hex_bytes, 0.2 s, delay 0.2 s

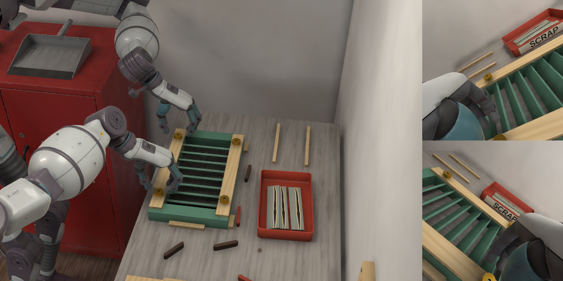R -155 1085 1154, 1 100 -1, 100 -1 -3, 38, tips 22 31 153, 34 89 155, 9 90 155. L -107 1086 1408, 1 100 -1, -100 1 3, 50, tips 20 -19 153, 34 -89 154, 9 -89 155. Base. Camera 1167, 0 63 78, 100 1 0

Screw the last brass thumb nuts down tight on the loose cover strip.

8037F68038047FC45BA5080080080080080080080080080080580683D7FF8175FCA488008008008008008008008008008048017FF
